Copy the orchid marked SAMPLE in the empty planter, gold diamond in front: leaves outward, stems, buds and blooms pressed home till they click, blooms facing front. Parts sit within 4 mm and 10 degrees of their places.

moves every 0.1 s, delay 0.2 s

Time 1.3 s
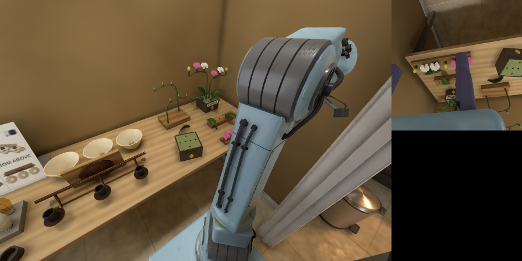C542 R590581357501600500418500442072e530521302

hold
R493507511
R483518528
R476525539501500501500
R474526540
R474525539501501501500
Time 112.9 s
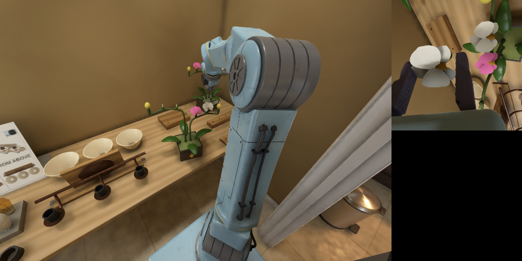C542 R514578410503586551532547418048e527522305

R448500475500502500500
R450501476500502500500
R458508480500502500500
R469514485
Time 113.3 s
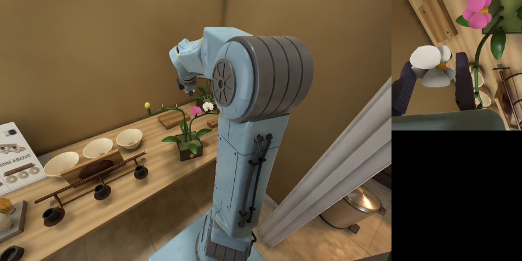C542 R491578399504586550529547417048e520520299

R484510492
R495503497
hold
hold
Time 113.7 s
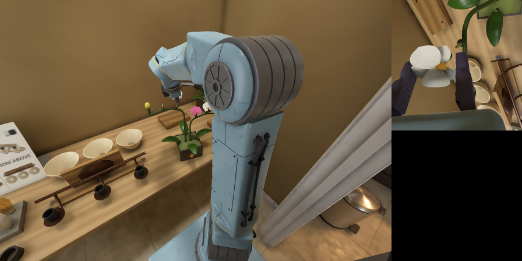C542 R480582394505586550528547416048e517520299

R500507501
R500514501
R500515501
R500513500
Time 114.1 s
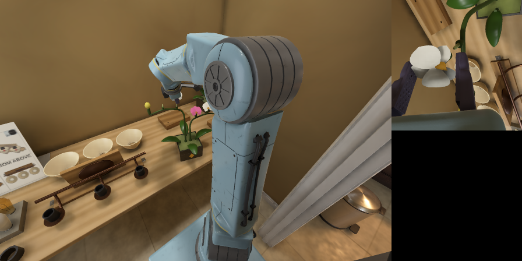C542 R480584394505586550527547416048e517520299

R500510500
R500509500
R500510502
R500510502
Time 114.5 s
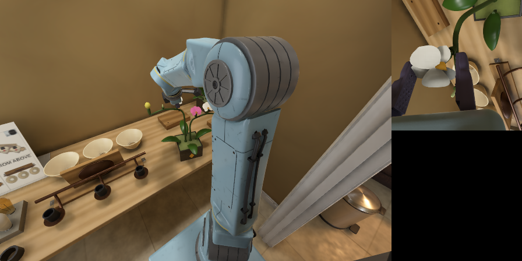C542 R480589394505586550528547416048e517521301

R500509502
hold
R500503501
R500498500
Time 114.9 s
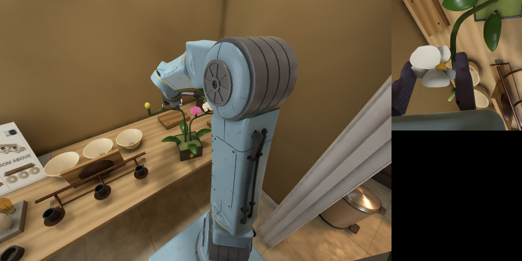C542 R480590394505586551527548417048e517521302

R500497500
hold
hold
R500497500500500500513
hold
